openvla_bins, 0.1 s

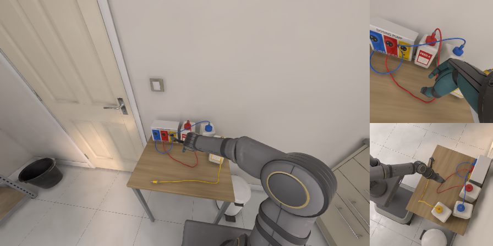R 3 142 687, -34 68 65, 45 -49 75, 17, tips 12 19 105, 13 60 105, 6 36 62. Base. Camera 699, 0 -78 -62

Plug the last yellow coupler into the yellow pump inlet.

116 142 126 133 118 127 54 128 128 128 128 128 128 128 128 128 128 128 128
